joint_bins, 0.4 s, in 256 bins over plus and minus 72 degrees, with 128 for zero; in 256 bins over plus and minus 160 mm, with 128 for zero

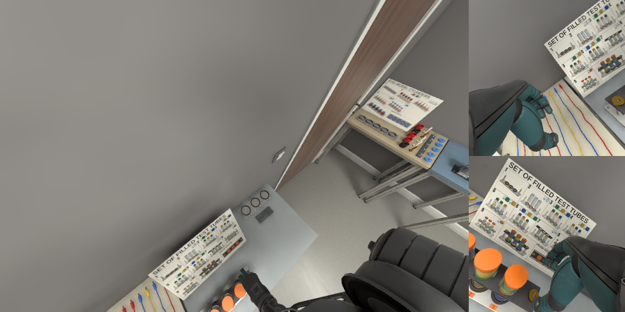R joints -34 25 -59 112 -56 -63 80, 111 -41 201, -1 0 -100, 100 1 -1, 62, tips 15 8 124, 24 85 126, 6 85 125, -10 41 66. L joints 3 87 -103 124 -61 -57 134, 85 368 243, 0 0 -100, -100 1 0, 35, tips 15 -22 124, 24 -72 125, 6 -72 125, -10 -40 66. Torso joints 705. Base. Camera 217 -43 1057, 45 -34 -83, -60 -80 0

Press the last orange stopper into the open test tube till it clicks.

118 155 136 147 132 131 136 193 128 128 128 128 129 128 128 129 128 128 128 128 128 128 128 128 128 128 128 93 128 128 128 128 128 128 128 128 128 128 128 128 128 128 128 128
